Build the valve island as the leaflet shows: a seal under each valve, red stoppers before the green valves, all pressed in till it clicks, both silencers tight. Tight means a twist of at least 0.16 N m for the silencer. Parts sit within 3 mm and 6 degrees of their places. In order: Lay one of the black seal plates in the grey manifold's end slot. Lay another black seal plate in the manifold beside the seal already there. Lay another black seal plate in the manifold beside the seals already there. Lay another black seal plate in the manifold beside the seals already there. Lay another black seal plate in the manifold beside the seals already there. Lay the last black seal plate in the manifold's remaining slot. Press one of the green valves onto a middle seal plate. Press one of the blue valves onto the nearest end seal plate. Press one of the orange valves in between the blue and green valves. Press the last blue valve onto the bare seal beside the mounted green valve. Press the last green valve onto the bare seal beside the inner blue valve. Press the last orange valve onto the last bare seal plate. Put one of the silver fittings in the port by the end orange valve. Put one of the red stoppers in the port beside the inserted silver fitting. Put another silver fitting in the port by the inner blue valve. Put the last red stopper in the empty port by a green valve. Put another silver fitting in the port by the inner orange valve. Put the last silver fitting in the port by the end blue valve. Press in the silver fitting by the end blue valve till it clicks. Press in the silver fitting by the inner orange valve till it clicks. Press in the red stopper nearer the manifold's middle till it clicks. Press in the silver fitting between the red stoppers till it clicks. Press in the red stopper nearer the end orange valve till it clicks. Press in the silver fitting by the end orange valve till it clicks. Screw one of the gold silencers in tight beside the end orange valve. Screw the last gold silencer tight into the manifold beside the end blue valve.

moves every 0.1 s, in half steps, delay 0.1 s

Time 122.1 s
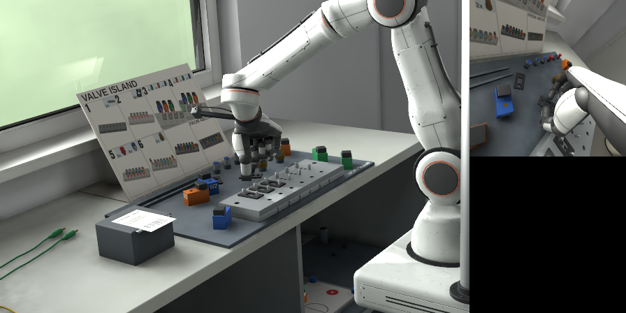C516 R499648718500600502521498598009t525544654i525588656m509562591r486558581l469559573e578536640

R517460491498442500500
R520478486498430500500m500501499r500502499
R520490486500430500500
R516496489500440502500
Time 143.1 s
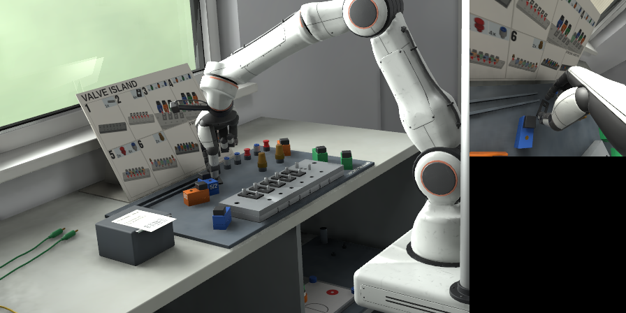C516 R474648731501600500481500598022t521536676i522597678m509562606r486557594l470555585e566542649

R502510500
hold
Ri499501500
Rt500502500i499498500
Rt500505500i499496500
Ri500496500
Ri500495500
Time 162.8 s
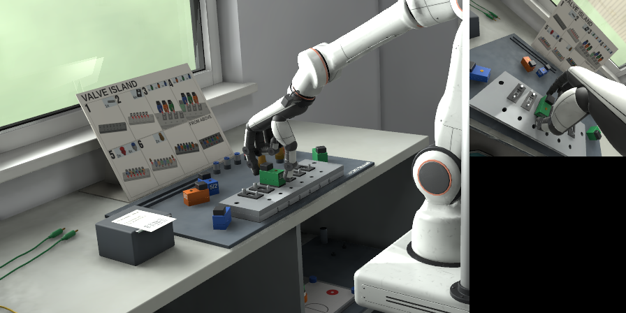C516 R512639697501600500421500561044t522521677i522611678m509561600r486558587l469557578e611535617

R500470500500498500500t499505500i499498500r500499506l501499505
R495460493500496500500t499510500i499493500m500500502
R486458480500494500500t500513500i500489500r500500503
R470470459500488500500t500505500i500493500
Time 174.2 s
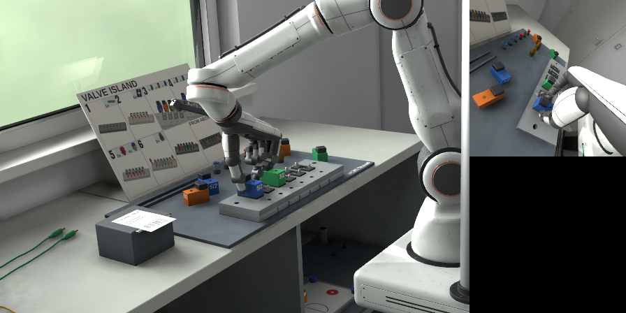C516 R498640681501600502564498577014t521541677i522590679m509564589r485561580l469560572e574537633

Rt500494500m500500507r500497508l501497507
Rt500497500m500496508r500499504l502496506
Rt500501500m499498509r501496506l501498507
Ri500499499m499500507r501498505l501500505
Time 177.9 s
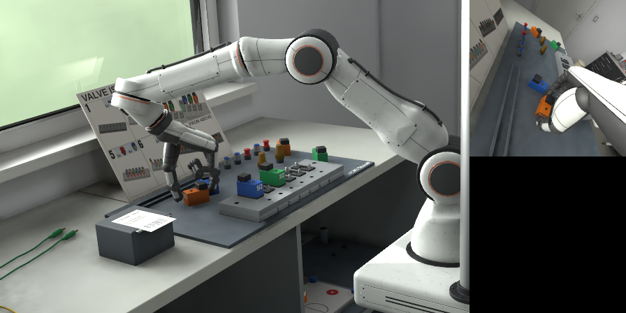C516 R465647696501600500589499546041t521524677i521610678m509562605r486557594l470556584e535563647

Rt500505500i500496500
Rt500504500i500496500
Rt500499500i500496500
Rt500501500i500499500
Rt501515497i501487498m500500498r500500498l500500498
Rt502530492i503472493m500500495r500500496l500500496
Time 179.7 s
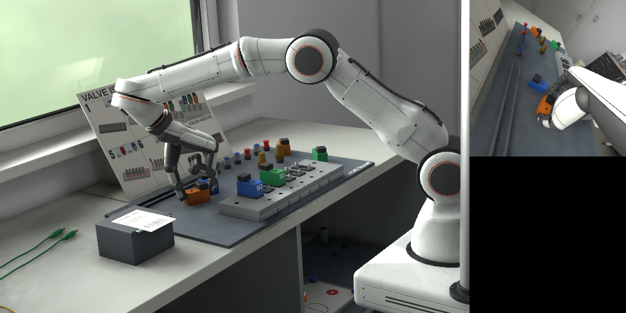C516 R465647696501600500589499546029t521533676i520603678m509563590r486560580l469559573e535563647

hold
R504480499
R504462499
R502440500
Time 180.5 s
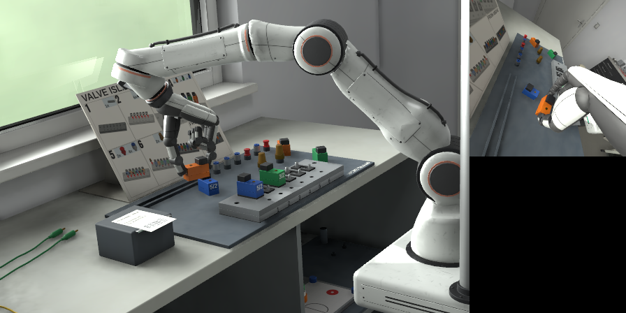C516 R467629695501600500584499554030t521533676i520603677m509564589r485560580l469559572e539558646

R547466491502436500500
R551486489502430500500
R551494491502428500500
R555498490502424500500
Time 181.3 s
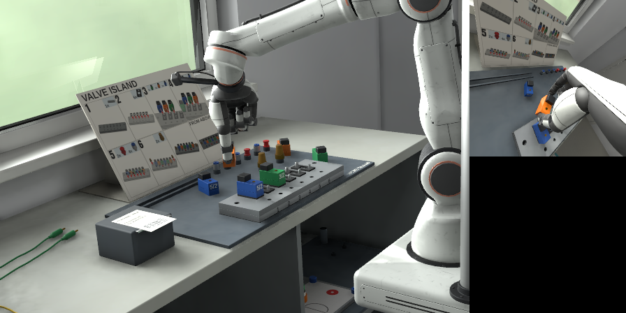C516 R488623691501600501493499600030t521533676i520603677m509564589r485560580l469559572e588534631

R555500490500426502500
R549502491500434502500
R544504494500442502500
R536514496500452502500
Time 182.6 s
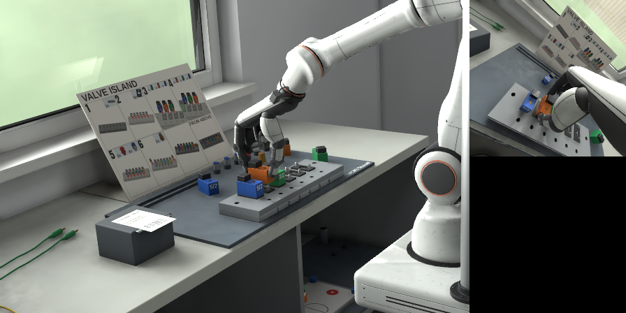C516 R505635688499600501421499562029t520533676i520603677m509564589r486561579l469559572e615535617

R498500502
hold
hold
hold
R502502498498500500500
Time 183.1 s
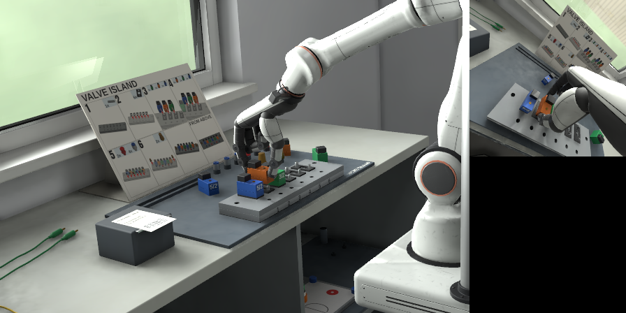C516 R504635688499600501421499562029t520533676i520603677m509564589r486561579l469559572e615535617

R502504498496500499500
hold
R500502500
R502506500
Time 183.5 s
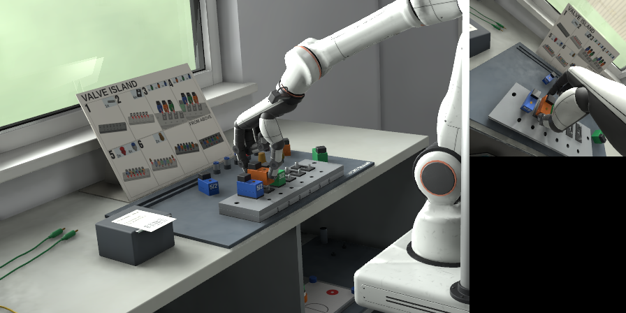C516 R505635688500600499422501562029t520533676i520603677m509564589r486561579l469559572e614535617

R502510500
R500510502
R500510502
hold
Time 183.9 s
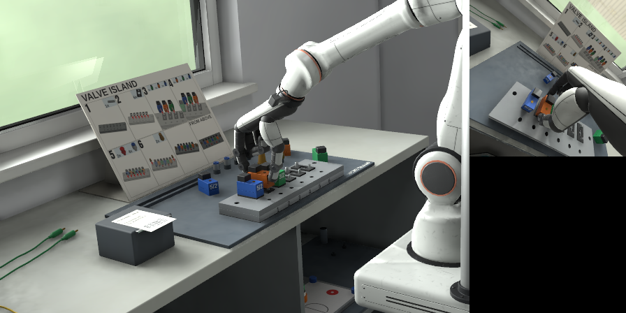C516 R505637688500600499421501562030t520532676i520602677m509564589r486561579l469559572e613535618

hold
hold
R502510500
R502514502498502500500
R502518502
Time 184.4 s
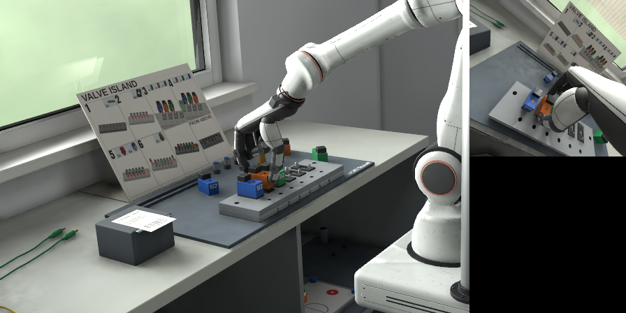C516 R505638688500600499422500562030t520532676i520603677m509564589r486561579l469559572e613535618

R502522500
R504528497
R504532497t505540488
R504526497
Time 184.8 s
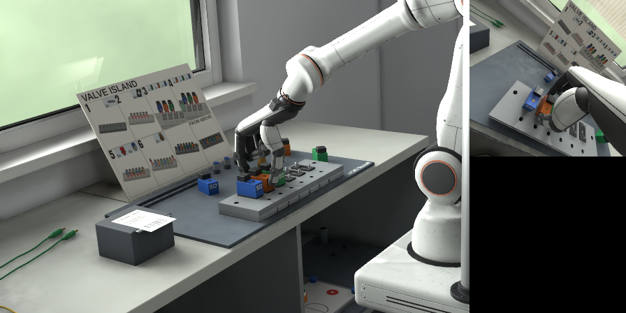C516 R504640688499600499422500563029t519533676i520603677m509564589r486561579l469559572e612535618

hold
R504514499
R502504500
R502500500
R500494500
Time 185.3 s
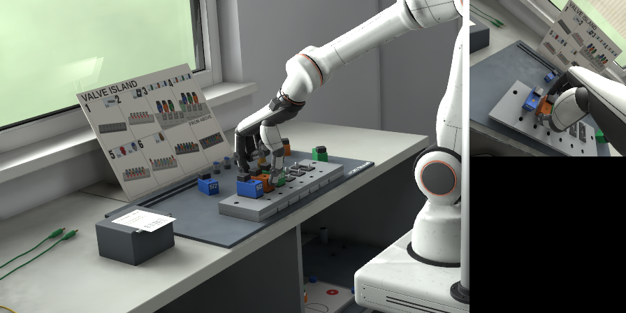C516 R505640688499600498422500563029t520533676i520603677m509564589r486561579l469559572e612535618

R500494500500500500500
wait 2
R500496500
R502500500t504530492i505471493
Rt501511498i501490498
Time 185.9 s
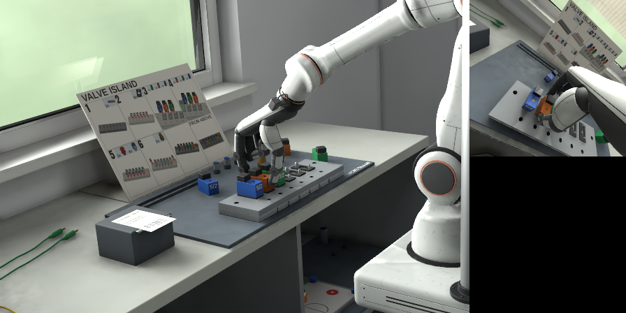C516 R504639688499600498422501562030t520532676i520603677m509564589r486561579l469559572e612535618

Rt500499500i499500500
R500500500i499501500
Rt500498500i500501500
Rt500498500i500502500
Rt500494500i500505500m500499502r500499502l500499502
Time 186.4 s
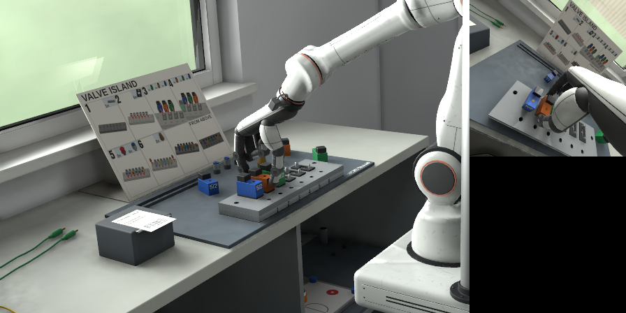C516 R504639688499600498422500562034t520529677i520605678m509564589r486561579l469559572e612535618

Rt501491500i501508500m500499508l500500504
Rt501494500i501505500m500497510r500497508l501499505
Rt501498500i501501500m500499510r500498506l502497508
R502496500t501500500m500500507
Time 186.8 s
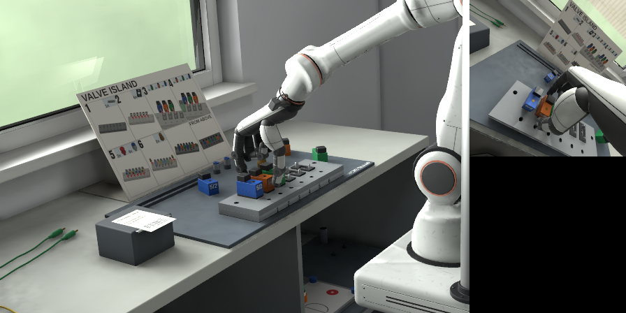C516 R504640688499600498422501562044t520522677i521612678m509561599r486558585l469558577e612535618

R502484500m500501505r500500503l500500502
R500470500r500500503l500500503
R497460505r500500503
R490454510500504500500m500500501r500500503
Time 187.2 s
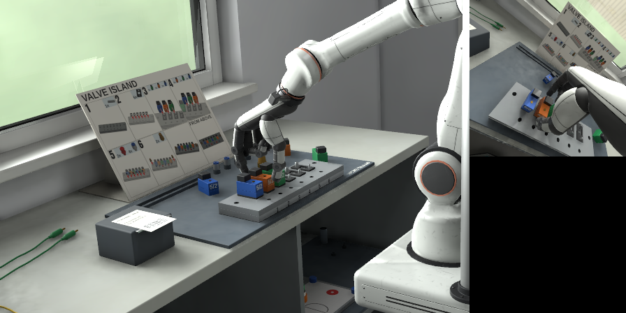C516 R504635688499600498422500563044t521522677i521611678m509562605r486558590l469556583e614535618

R472458523500510500500r500500503l501499501
R452464537500516500500
R434480551502522498500
R422490561502526500500
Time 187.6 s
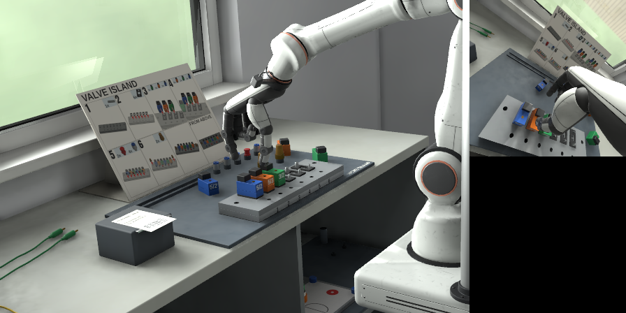C516 R497627694499600499428500569044t521522677i521611678m509562605r486557593l470555585e610534621

R418498564502526500500
R424502561504524501500
R434510553504522501500
R449518542504518501500
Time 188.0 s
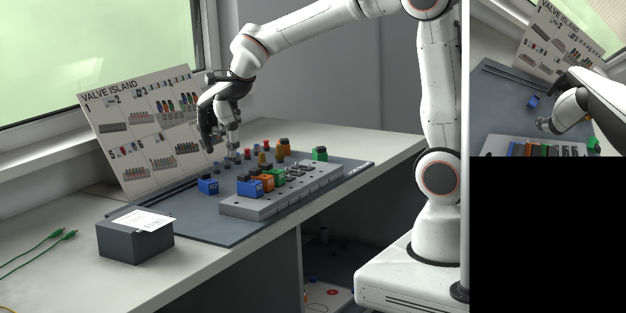C516 R480627708500600499442501582044t521522677i521611678m509562606r486557593l470555585e591533633

R466528526504512501500
R482532513503506504500
R493520505
R500506502502500502500
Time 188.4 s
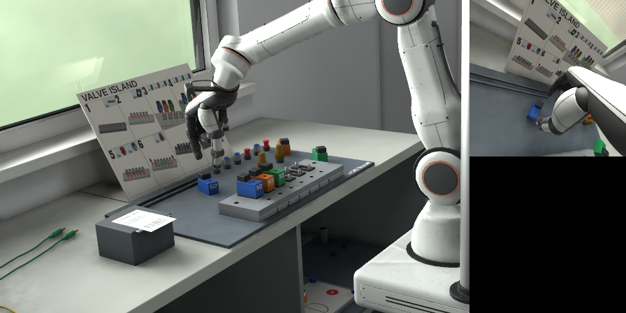C516 R473633713500600500449500586044t521522677i521611678m509562606r486557593l470555585e580536639

hold
hold
hold
hold
hold
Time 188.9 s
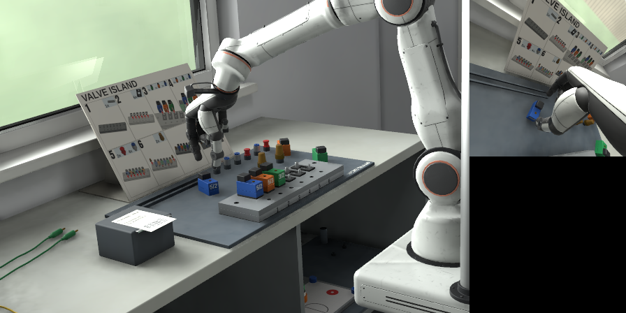C516 R473633713500600501449499586044t521522677i521611678m509562606r486557593l470555585e580536639

R504498499
hold
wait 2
R498510498
R495520497498500498500
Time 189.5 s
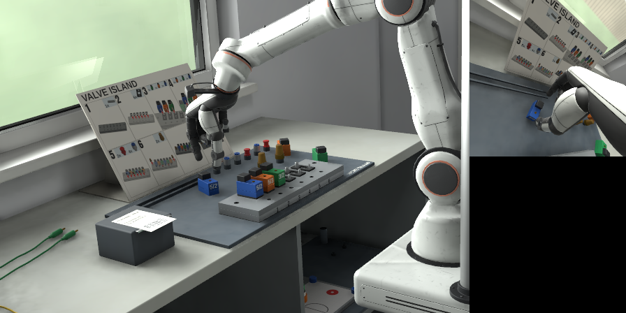C516 R473634713500600501449499586044t521522677i521611678m509562606r486557593l470555585e580536639

R495530497
R498530498
R500534500
R502534500
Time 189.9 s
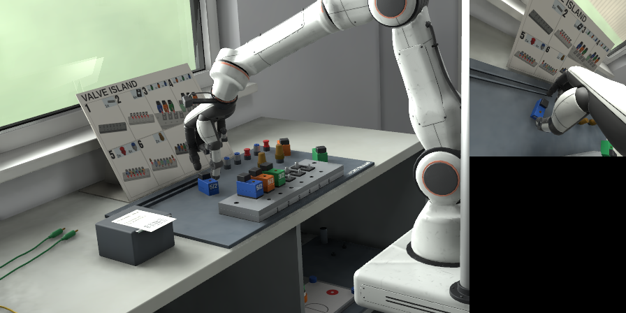C516 R472640712501600500449501586044t521522677i521611678m509562606r486557593l470555585e577536640

R502530500
R502522500
R502516500
R502510500
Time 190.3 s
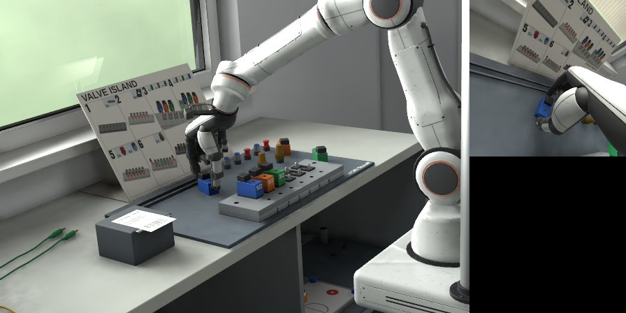C516 R472647712501600500449501586044t521522677i521611678m509562606r486557593l470555585e575537641

hold
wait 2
Rt500506500i500495500
hold
Rt500505500i500495500
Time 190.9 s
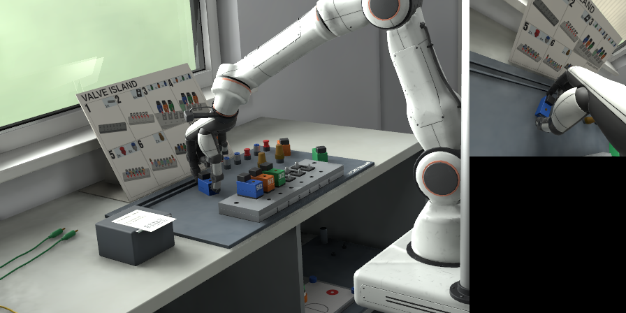C516 R472648712501600500449500586042t521523677i521610678m509562606r486557593l470555585e574537642

Rt500504500i500496500
Rt500499500i500496500
Rt500499500i500496500
Ri500496500
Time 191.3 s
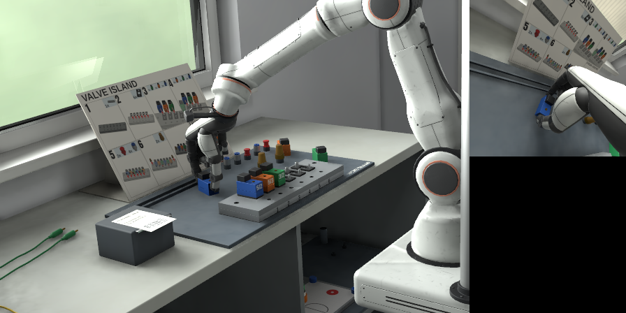C516 R472648712501600500449500586034t521527677i521604678m509562606r486557593l470555585e574537642

Ri500496500
Rt501508499i501494499m500500499
Rt502524495i503480495m500500496r500500497l500501497
Rt503537491i504467490m500499495r500500496l501500496
Rt503539489i504463488m500500495r500500496l501501496
R502498500t503540489i505462488m500500495r500500496l501501496
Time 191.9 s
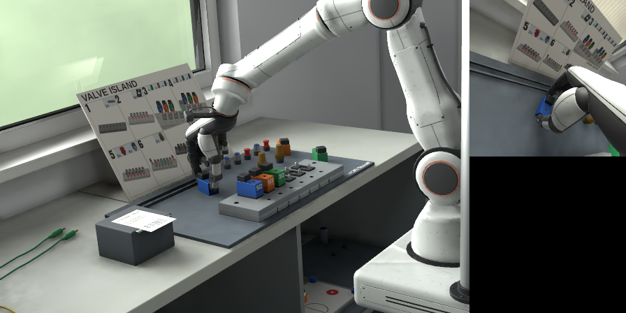C516 R472648712501600500449500586030t522530676i522600678m509562602r486557590l470556582e574537642

Rm500500496r500500496l501501496
Rm500500496r500501496
Rm500500496r500501496l500501497
Rm500500496r500501496l500501497
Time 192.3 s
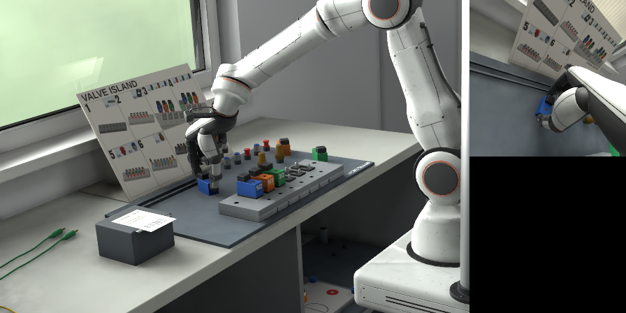C516 R472648712501600500449500586030t521530676i522600678m509562596r486558585l470557577e574537642

R502490500m500500496r499501496l500501497
R502476500
R502456500m500502498r499502498l500501498
R502442500
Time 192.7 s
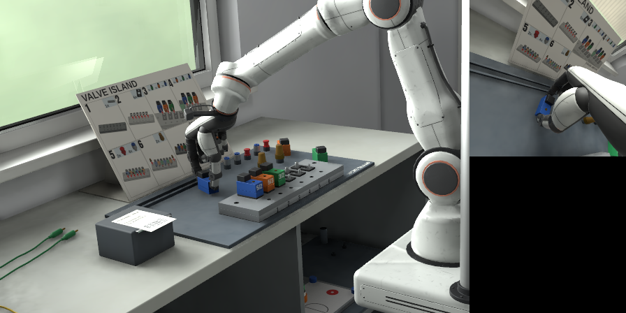C516 R472646712501600500449500586030t521530676i522600678m509562591r486559581l469558574e575537641

R512426498
R526416495500496500500
R553422492500488500500
R589448488500480498500
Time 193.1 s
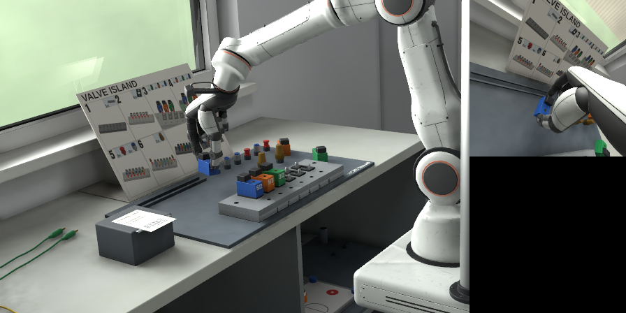C516 R474631712500600500448500585031t521530677i522600678m509564590r486560580l469559572e582535638

R615472485500474500500
R623490484498472500500
R619500484498474498500
R609508486498476498500
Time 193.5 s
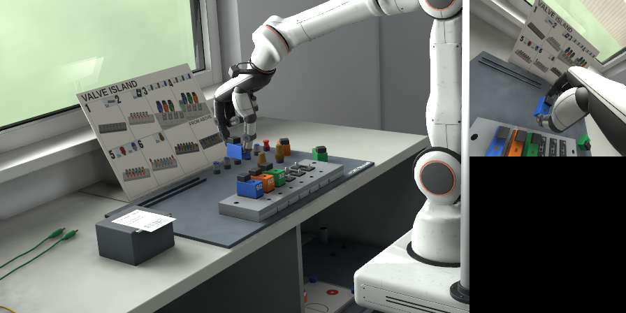C516 R495624709500600501434499575031t521530677i522600678m509564590r486560580l469559572e601533626

R591518487498480498500
R570534491498486498500
R546546494500490498500
R526548497
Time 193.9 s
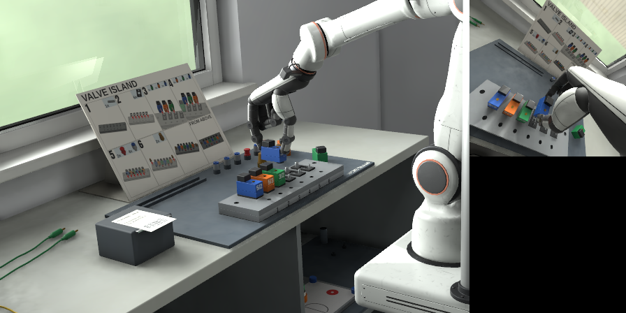C516 R515627706499600500424499564031t521530677i522600678m509564590r486560580l469559572e610535615

R512534500497498496500
R504516499
hold
hold
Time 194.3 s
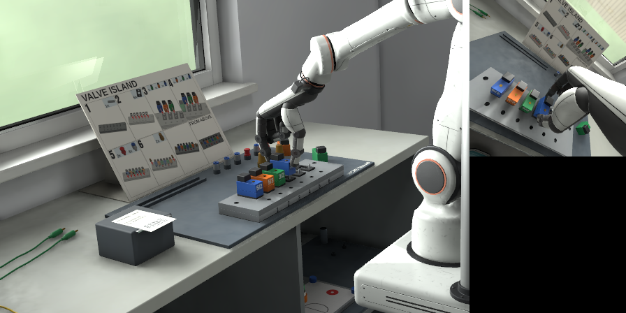C516 R518635706500600499422501562031t521530677i522600678m509564590r486560580l469559572e609535615

hold
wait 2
R500500500
Rt505540488m500500499r500501499
hold
